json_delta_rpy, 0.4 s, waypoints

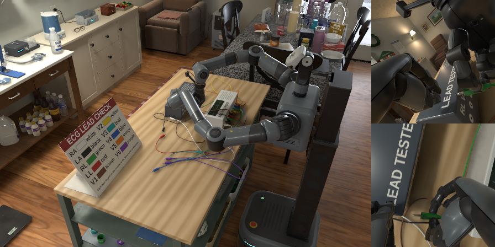R 628 -25 98, 28 64 -72, -25 -67 -70, 0, tips 17 34 107, 25 54 109, 6 45 63, -14 43 56. L 705 -24 123, 21 -47 -86, -36 78 -52, 0, tips 17 -41 123, 24 -52 125, 6 -50 124, -13 -52 121. Base. Camera -14 1496 1129, 33 -75 -57, -91 -40 0

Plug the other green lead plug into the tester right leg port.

{"right": {"position": {"x": 0.7, "y": -1.0, "z": -8.3}, "rotation": {"roll": 0.0, "pitch": 0.0, "yaw": -0.3}, "thumb": {"thumb_x": 2.8, "thumb_y": 7.2, "thumb_z": -3.3}, "index": {"index_x": -1.0, "index_y": -7.0, "index_z": -4.1}, "middle": {"middle_x": 0.0, "middle_y": 0.1, "middle_z": 0.8}, "ring": {"ring_x": 0.1, "ring_y": 0.0, "ring_z": -0.1}}, "left": {"position": {"x": 2.8, "y": -5.5, "z": -5.3}, "rotation": {"roll": -0.1, "pitch": -0.2, "yaw": 0.5}, "thumb": {"thumb_x": 0.7, "thumb_y": -2.5, "thumb_z": -0.8}, "index": {"index_x": 0.0, "index_y": 2.0, "index_z": -0.8}, "middle": {"middle_x": 0.0, "middle_y": 0.2, "middle_z": -0.3}, "ring": {"ring_x": -0.1, "ring_y": 0.0, "ring_z": 0.0}}}
